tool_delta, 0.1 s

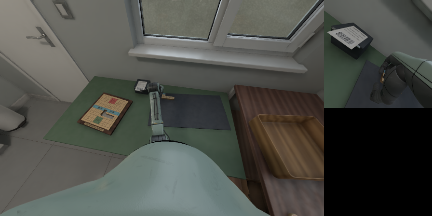R -44 724 626, 1 100 0, 21 0 98, 20, tips 22 30 129, 23 83 130, 8 53 90, -13 48 80. Base. Camera 780, 0 82 57, 100 0 0

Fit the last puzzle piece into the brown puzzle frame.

R452523508500500498500t500500500i500499500m500500499r500500500 B500500500
